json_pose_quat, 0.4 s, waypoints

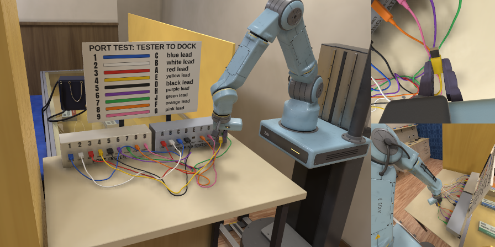R 467 19 93, -9 -18 -98, -88 47 0, 14. Base. Camera 1057 973 599, -39 -84 -38, -91 41 5
{"arm": {"position": [0.467, 0.019, 0.093], "rotation": [0.086, 0.513, -0.852, 0.053], "gripper": 0.014}, "base": [0.000, 0.000, 0.000]}

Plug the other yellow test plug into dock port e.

{"arm": {"position": [0.512, -0.032, 0.081], "rotation": [0.074, 0.675, -0.731, 0.072], "gripper": 0.000}}
